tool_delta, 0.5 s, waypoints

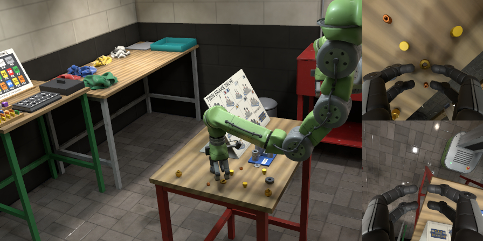R 617 755 1829, 0 100 0, -23 0 -97, 16, tips 19 -16 131, 18 16 131, -18 16 131, -18 -17 131. L 78 853 1337, 1 100 0, 12 0 -99, 30, tips 18 23 130, 18 -23 131, -18 -23 131, -18 23 131. Base. Camera 882, -4 41 91, 100 9 0

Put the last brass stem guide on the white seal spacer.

R500500500t500500500i500500500m500501500r500500500 L493506507500499494501t500499500i500500500m500500500r500500500 B500500500
